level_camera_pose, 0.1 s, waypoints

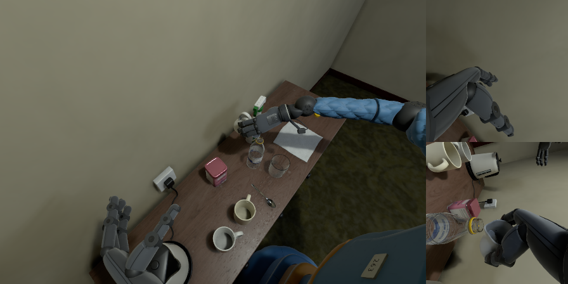R 122 657 499, -55 71 43, -75 -20 -62, 61, tips 17 8 124, 27 84 125, 6 87 125, -15 79 121. L -135 363 102, 18 2 98, 96 -22 -17, 96, tips 17 13 122, 29 -106 124, 6 -107 125, -18 -107 121. Camera 888, -3 83 55, 100 3 0
R531664375445571543425480438061t500500500i500500500m500500500r500500500 L466591275518502598596478483096t500500500i500500500m500500500r500500500

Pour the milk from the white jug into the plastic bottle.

R531664375445571544425480437047t503533494i498480497m500487498 L466591275517502598596478483096
